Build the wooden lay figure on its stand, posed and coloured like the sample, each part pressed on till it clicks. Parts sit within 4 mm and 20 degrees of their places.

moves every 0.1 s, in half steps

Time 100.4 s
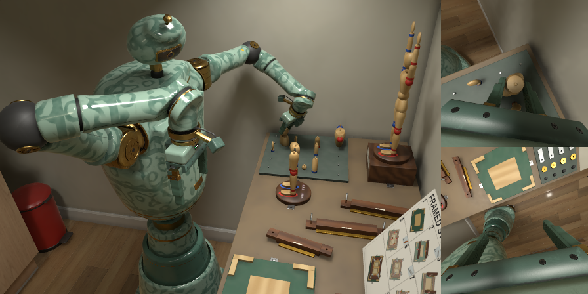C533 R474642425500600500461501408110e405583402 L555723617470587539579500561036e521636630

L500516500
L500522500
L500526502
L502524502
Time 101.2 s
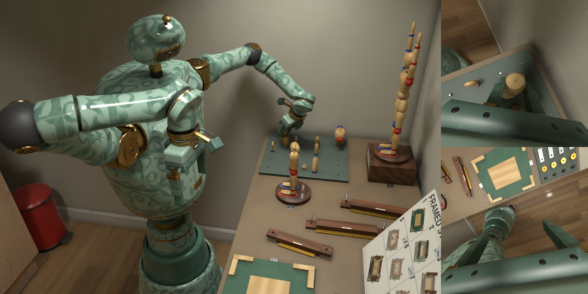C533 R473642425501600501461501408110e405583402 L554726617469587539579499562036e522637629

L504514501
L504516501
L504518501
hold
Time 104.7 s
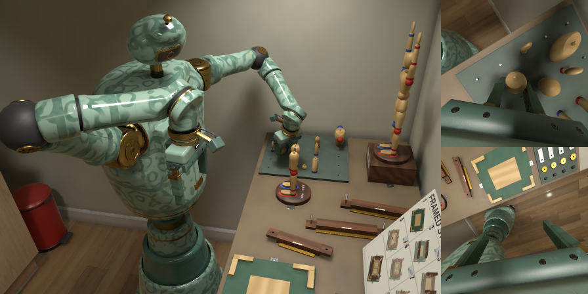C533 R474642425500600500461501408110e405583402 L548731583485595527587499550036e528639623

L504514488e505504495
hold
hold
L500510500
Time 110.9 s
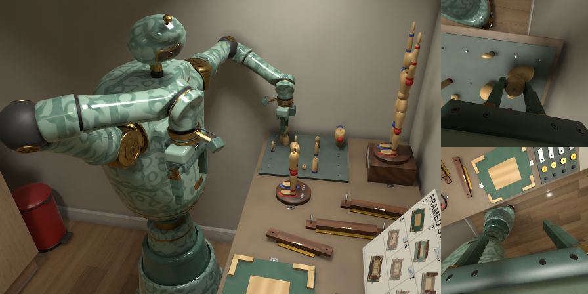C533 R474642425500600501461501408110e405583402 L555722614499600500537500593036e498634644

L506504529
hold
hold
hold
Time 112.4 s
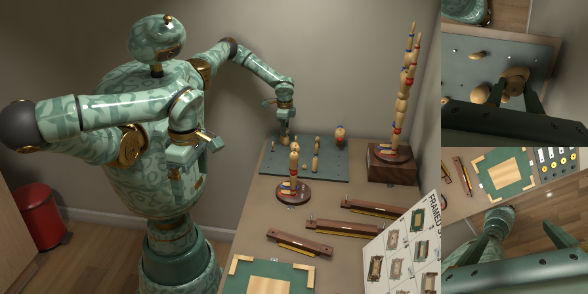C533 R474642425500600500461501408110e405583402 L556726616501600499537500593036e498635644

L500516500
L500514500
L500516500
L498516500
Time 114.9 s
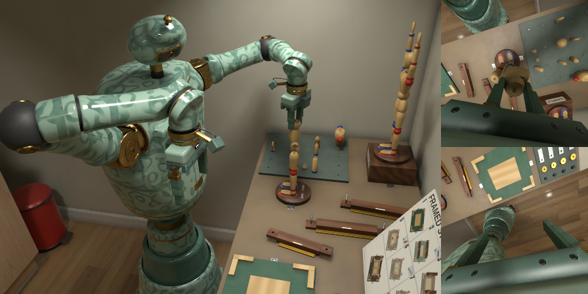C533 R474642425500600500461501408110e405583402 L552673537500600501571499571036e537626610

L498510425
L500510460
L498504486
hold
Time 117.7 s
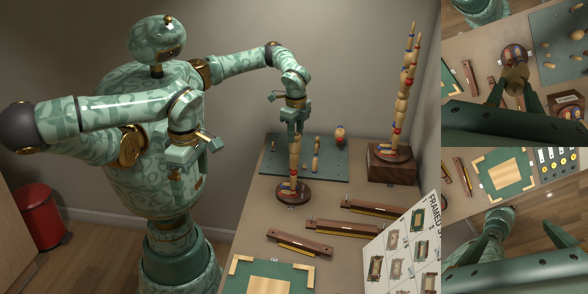C533 R474642425501600501461501408110e405583402 L551680530502600499571499570036e541629603

hold
hold
L500500502500500500523
hold
hold
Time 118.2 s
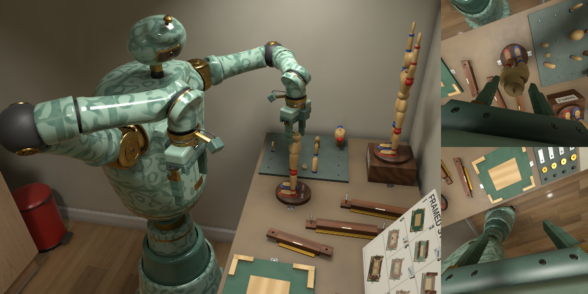C533 R474642425501600501461501408110e404584402 L551680530502600499571499570059e541629603

hold
L500498500
L500478500500502502500
L500454502502508502500
L510442516505518505500
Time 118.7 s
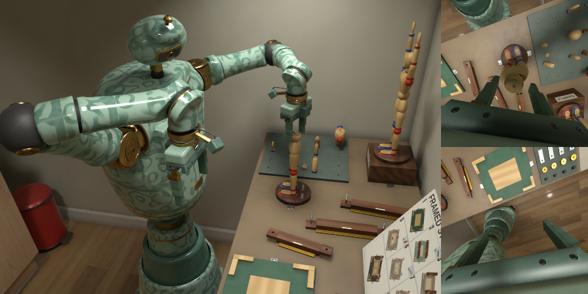C533 R474642425501600501461501408110e404584402 L551676531501600500573499569059e541627603

L524446532507528505500
L543464556511538508500
R500498502 L560486579515544508500
L570506591517550508500
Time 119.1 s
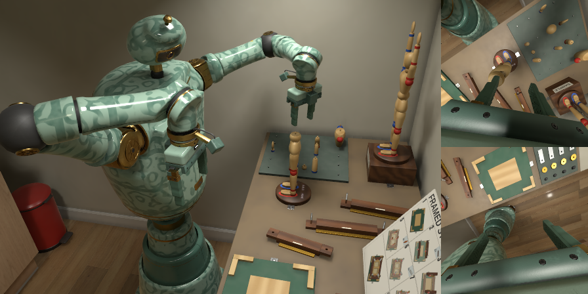C533 R474642425501600501461501408110e404584402 L560668541497600507588499548059e538620606

L574520593517552506500
L572534591518552504500
L571544589520552503500
L569554584520552501500
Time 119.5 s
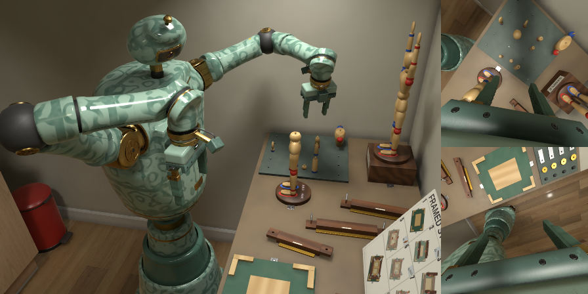C533 R474642425501600501461501408110e404584402 L574674559497598520599500514059e536618609

L567562582520552499500
L566568580518550499500
L566568578517544496500
L564568578510528497500
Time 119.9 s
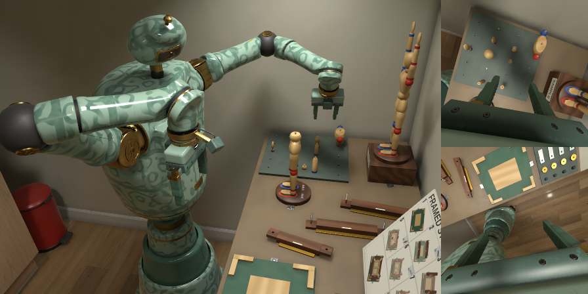C533 R474642425501600501461501408110e404584402 L588687576506595532598500479059e536622611

L562568577
L560570575502504498500
L560570575
L561568573
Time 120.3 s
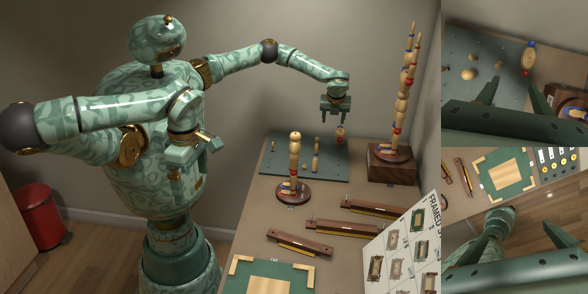C533 R474642425501600501461501408110e404584402 L601701591508594534596501474059e537630610

L561568573501500496500
L553560566
L543550554
L526530532
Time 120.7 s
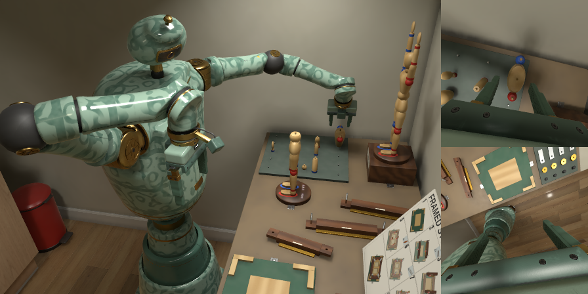C533 R474642425501600501461501408110e404584402 L612713605509594534596501474059e540639603

L511512512
L504502501
hold
hold
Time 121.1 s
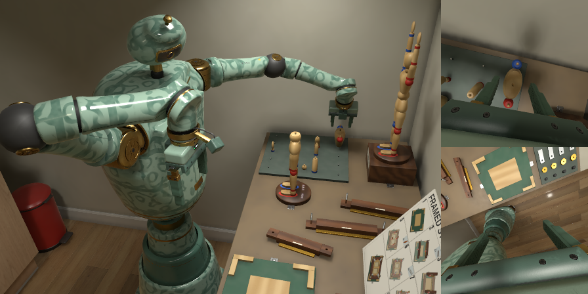C533 R474642425501600501461501408110e404584402 L614715606509594534596500473059e541640601

hold
hold
hold
L498498498
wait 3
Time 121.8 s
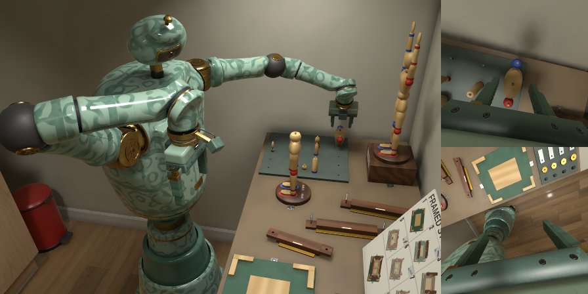C533 R474642425501600501461501408110e404584402 L614715606509594534596500473059e541640602

L500526502
L498552502498500502500
L498562502
L500550500500500500500
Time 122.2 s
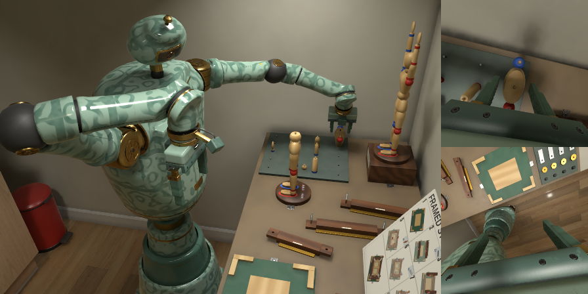C533 R474642425501600501461501408110e404584402 L614723606508594533596501474059e542646598

L500528500
hold
hold
hold
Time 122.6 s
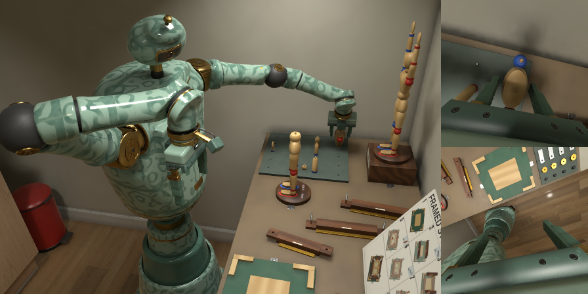C533 R474642425501600501461501408110e404584402 L614727606509594533596500474059e542648596

L498500502500500500460
L498500502500500500460
L500498500500500500460
L500498500500500500490
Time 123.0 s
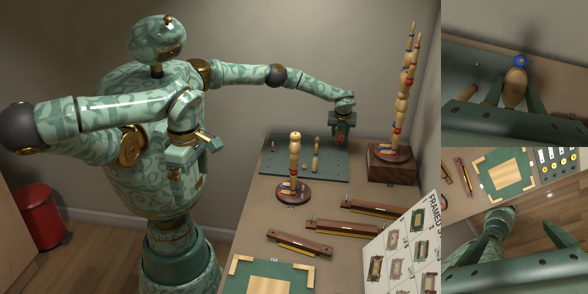C533 R474642425501600501461501408110e404584402 L614727606509594533596500474042e542648596

L498494500500500500490
L496470497500500500490
L493440491
L482416471
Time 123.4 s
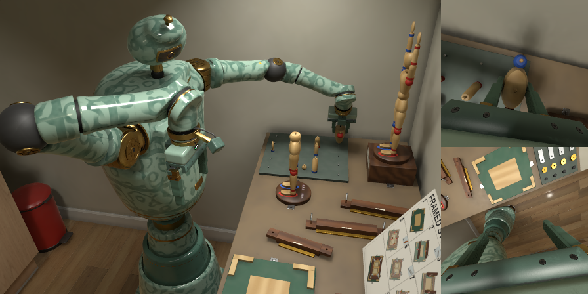C533 R474642425501600501461501408110e404584402 L613719605509594533596500474042e541644600

L466408453
L452410437
L445418428
L442424425
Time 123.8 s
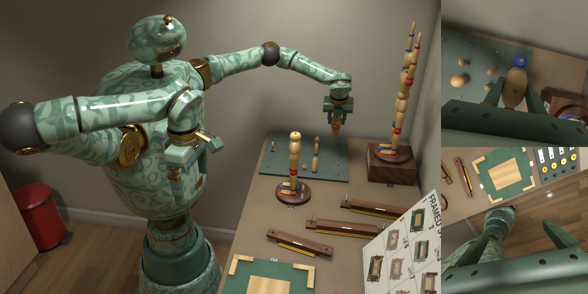C533 R474642425501600501461501408110e404584402 L603702592510594533596500473042e538631609

L442426423
L440426425
L440426425
L440426425
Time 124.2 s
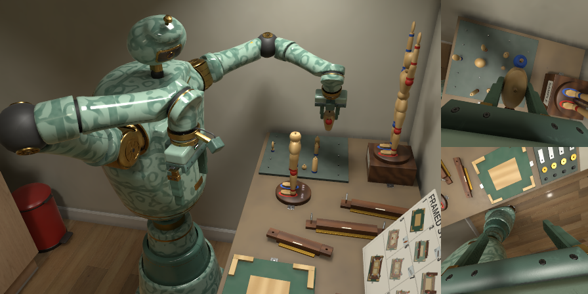C533 R474642425501600501461501408110e404584402 L591687577510594533596499474042e536623611

L440426425
L438426425
L438428425
L436428422
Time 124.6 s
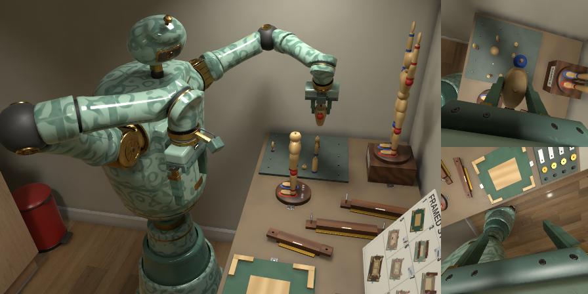C533 R474642425501600501461501408110e404584402 L578672562510594534596499474042e536614607

L434432422
L430438420
L429446417
L425456413
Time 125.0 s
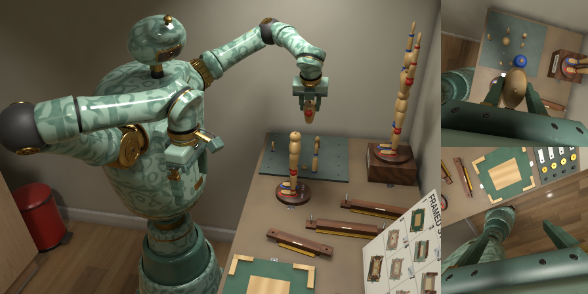C533 R474642425501600501461501408110e404584402 L564660546510594534597499474042e538606598

L425470413
L434488424
L446502440
L468506465
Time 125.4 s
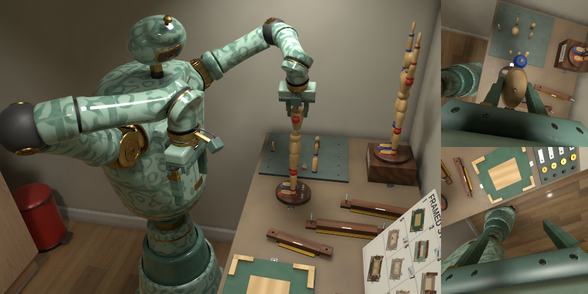C533 R474642425501600501461501408110e404584402 L552658532510594534596500474042e540603587

hold
hold
hold
L500508502
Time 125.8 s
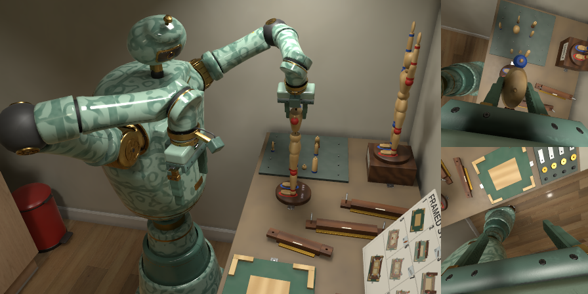C533 R474642425501600501461501408110e404584402 L551658531509594533597500474042e541604585

L499518504502500502500
L501522504
L502520502
L500516500
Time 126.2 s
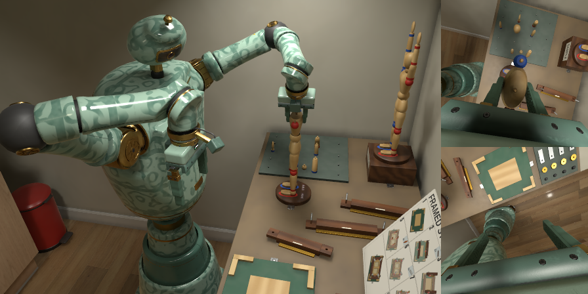C533 R474642425501600501461501408110e404584402 L552663532508594534597501474042e541606585

L498516500
L498514500
L500516502
L500510502
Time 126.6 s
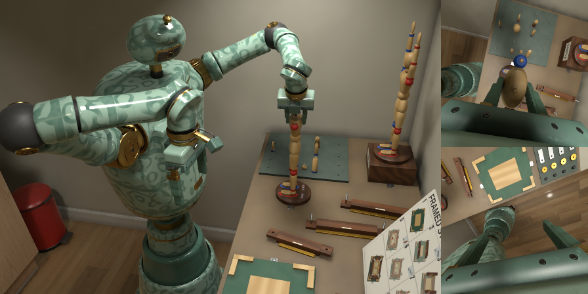C533 R474642425501600501461501408110e404584402 L551664532509594534597500474042e542607585

L500504502
L500502502
hold
hold
L500498500500500500500
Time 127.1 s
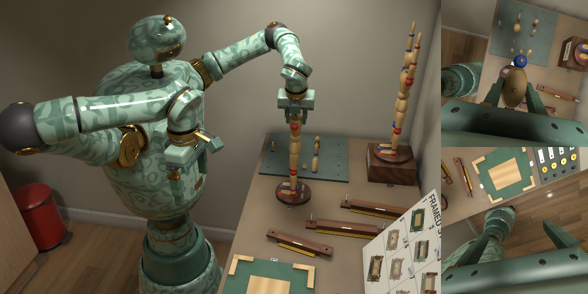C533 R474642425501600501461501408110e404584402 L551664532509594534597501474042e542607585

hold
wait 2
L500500500500500500515
hold
hold
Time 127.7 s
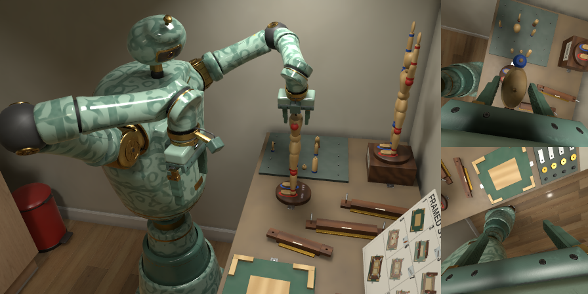C533 R474642425501600501461501408110e404584402 L552664532509594534597501474057e542607585

hold
L498490502
L498468502
L501452506
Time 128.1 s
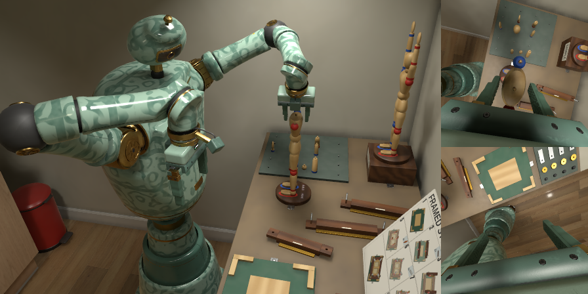C533 R474642425501600501461501408110e404584402 L552660532509594534597500474057e541605586

L505454521
L512472546
L522496576496500501500
L530518593494500503500
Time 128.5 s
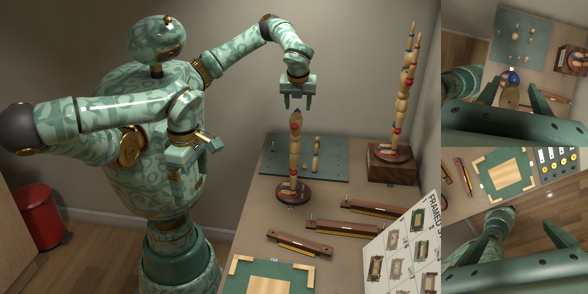C533 R474642425501600501461501408110e404584402 L555656543508594532597501474057e537602594

L535540594492500503500
L539558584490500503500
L540570576490500503500
L541576570490500503500
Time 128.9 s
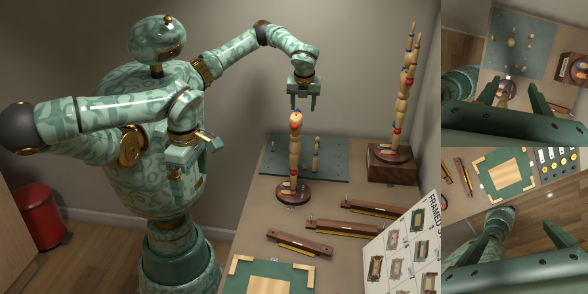C533 R474642425501600501461501408110e404584402 L563668560505597525596501474057e533611612

L541580566490500501500
L542582564488500500500
L542582564488500502500
L542580564490500503500
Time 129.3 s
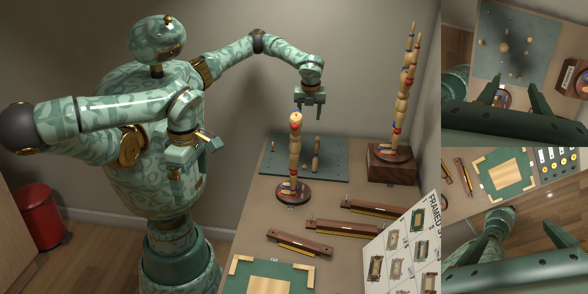C533 R474642425501600501461501408110e404584402 L572685573503599516596501474057e528622622

L542580564490500501500
L539580566488500500500
L539580568488500502500
L539580568488500502500
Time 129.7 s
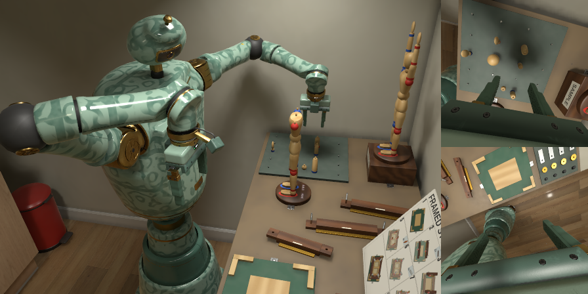C533 R474642425501600501461501408110e404584402 L580702587501600508596501473057e525630627

L539578568488500500500
L537574566490500501500
L531562555492500501500
L523542538494500501500
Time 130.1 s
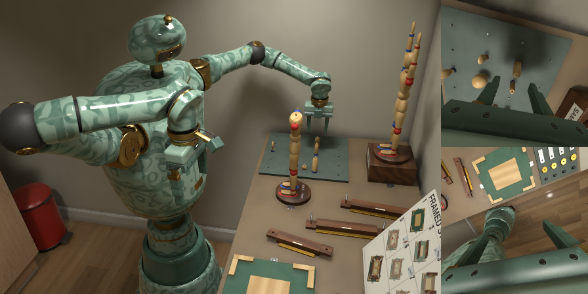C533 R474642425501600501461501408110e404584402 L587717600499600501596501473057e525635626

L512520518496500499500
hold
hold
hold
hold
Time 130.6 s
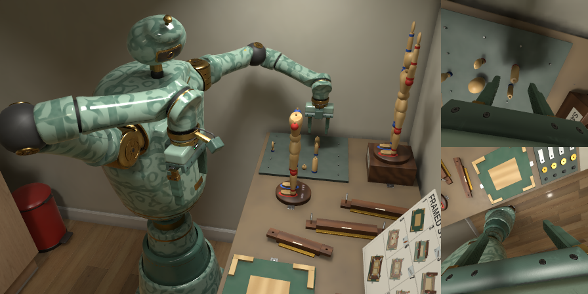C533 R474642425501600501461501408110e404584402 L588718601500600500596500473057e525636626

L500518500500504500479
L500538498500506500500
L500554498
L500556500
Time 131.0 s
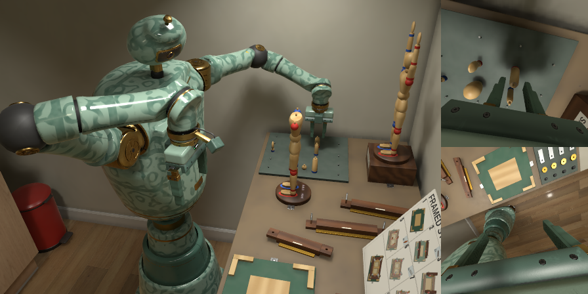C533 R474642425501600501461501408110e404584402 L588725601499600500596501471036e527639624

L500548502
L500536500
L500518500
hold
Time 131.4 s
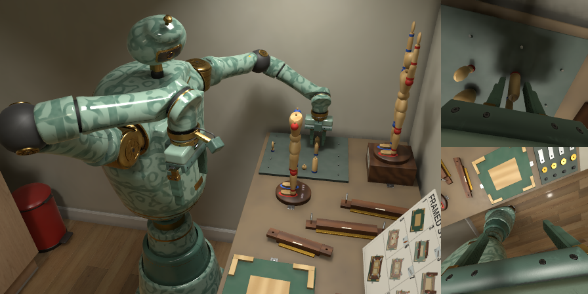C533 R474642425501600501461501408110e404584402 L588733601499600500596501471036e529642621

hold
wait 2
L498500500500500500464
hold
hold
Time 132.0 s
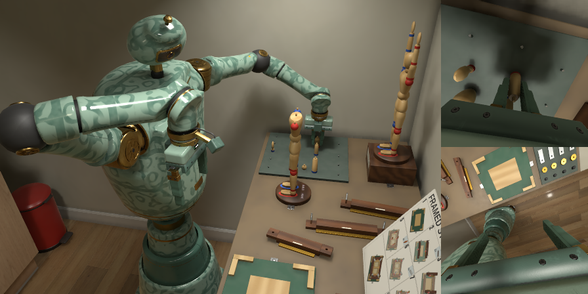C533 R474642425501600501461501408110e404584402 L588733601500600500596500471019e529642621

hold
L499484496
L497458492
L489430476
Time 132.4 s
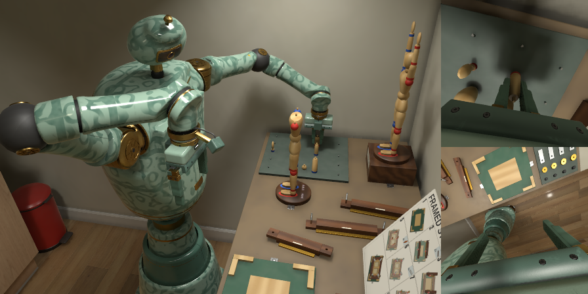C533 R474642425501600501461501408110e404584402 L588730600500600500596500471019e528641623

L479412459
L473404444
L472404438
L471406433
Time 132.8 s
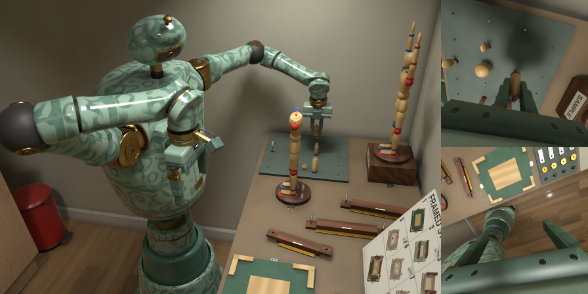C533 R474642425501600501461501408110e404584402 L583711590500600500596500471019e524634627

L469406433500498502500e500468500
L467406431e505466495
L467406429
L467408429
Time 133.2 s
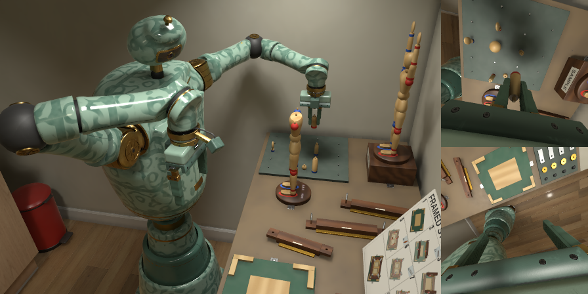C533 R474642425501600501461501408110e404584402 L577692576500600500596500472019e525628626

L467408429
L467408431
L467408431500498500500
L467408431
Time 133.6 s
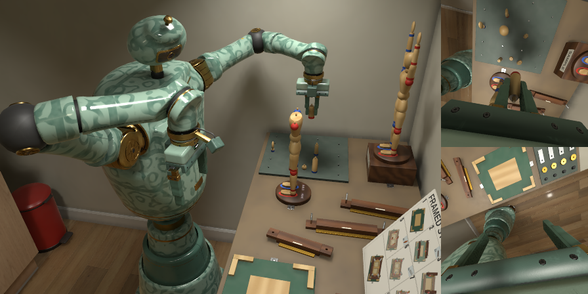C533 R474642425501600501461501408110e404584402 L570673562501600501596500472019e528621621

L469408429
L467412429
L468414427
L463422420
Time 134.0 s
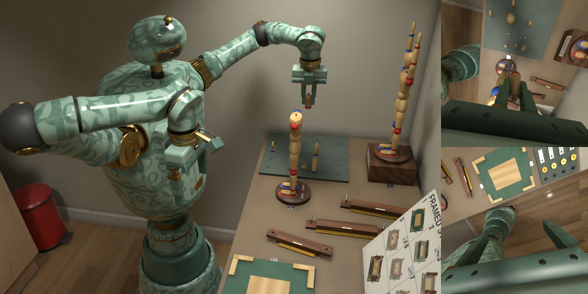C533 R474642425501600501461501408110e404584402 L564654547501600501596499473019e533611612

L456438413
L451462404
L447486400498498502500
L448504408
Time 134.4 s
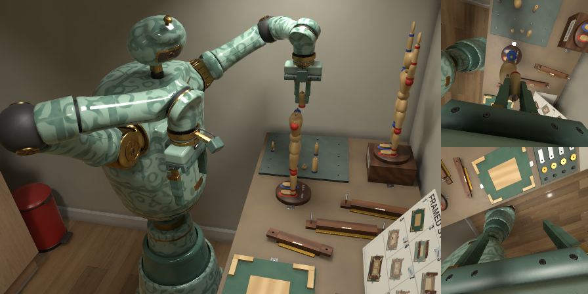C533 R474642425501600501461501408110e404584402 L554645528501600501596500473019e537604597

L456514423
L471516449500500500500
L485510476
hold
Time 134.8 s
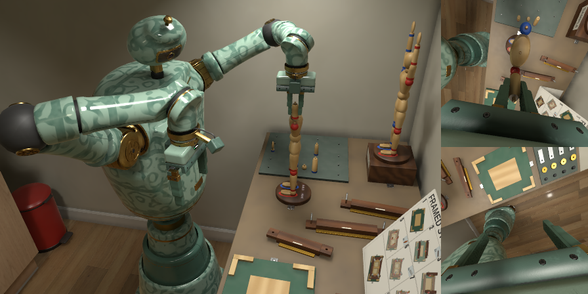C533 R474642425501600501461501408110e404584402 L547648516500600501596500474019e540605587

hold
hold
hold
L502510502
